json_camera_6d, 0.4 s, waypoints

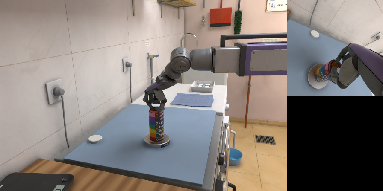R 42 58 886, 4 96 29, -68 -19 71, 0, tips 17 33 104, 18 63 104, 7 34 80, -9 30 74, -18 31 66. Base. Camera 1307, -4 -96 -28
{"arm": {"position": [0.042, 0.058, 0.886], "rotation": [-0.732, 0.222, -0.644, -0.680, -0.185, 0.709], "gripper": 0.000, "thumb": [0.017, 0.033, 0.104], "index": [0.018, 0.063, 0.104], "middle": [0.007, 0.034, 0.080], "ring": [-0.009, 0.030, 0.074], "little": [-0.018, 0.031, 0.066]}, "base": [0.000, 0.000, 0.000]}

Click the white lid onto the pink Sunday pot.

{"arm": {"position": [0.042, 0.056, 0.885], "rotation": [-0.732, 0.222, -0.644, -0.680, -0.185, 0.709], "gripper": 0.004, "thumb": [0.017, 0.030, 0.104], "index": [0.018, 0.065, 0.104], "middle": [0.007, 0.035, 0.083], "ring": [-0.009, 0.031, 0.076], "little": [-0.018, 0.032, 0.068]}, "base": [0.000, 0.000, 0.000]}
